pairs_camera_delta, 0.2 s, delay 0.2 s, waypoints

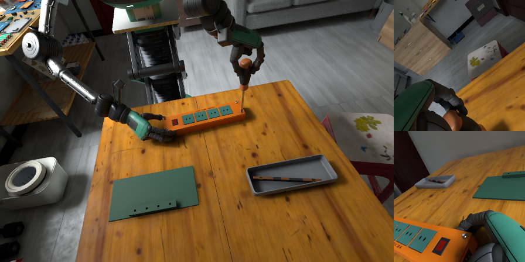R -105 -18 725, 81 4 58, 40 69 -61, 68, tips 15 7 125, 24 91 125, 6 90 125, -10 43 56, -22 42 51. L 138 -173 574, 13 56 82, -96 27 -3, 23, tips 16 -29 124, 24 -65 125, 6 -68 126, -10 -43 56, -21 -38 54. Base. Camera 1237, -10 -64 -77

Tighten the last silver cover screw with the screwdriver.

R: position x=+0 y=+0 z=+0 rotation rx=+0.1 ry=-0.1 rz=-0.1 grip=-15 thumb thumb_x=+2 thumb_y=+29 thumb_z=-4 index index_x=-1 index_y=-16 index_z=+0 middle middle_x=+0 middle_y=-16 middle_z=-2 ring ring_x=+0 ring_y=-1 ring_z=+0 little little_x=+1 little_y=-1 little_z=+1 | L: position x=-2 y=+1 z=+3 rotation rx=+1.9 ry=+9.5 rz=+12.4 grip=-14 thumb thumb_x=+1 thumb_y=-26 thumb_z=-9 index index_x=-2 index_y=+10 index_z=-4 middle middle_x=+0 middle_y=+16 middle_z=-6 ring ring_x=+1 ring_y=+1 ring_z=+0 little little_x=+1 little_y=+0 little_z=+0 | base forward=+0 left=+0 turn_left=+0.0
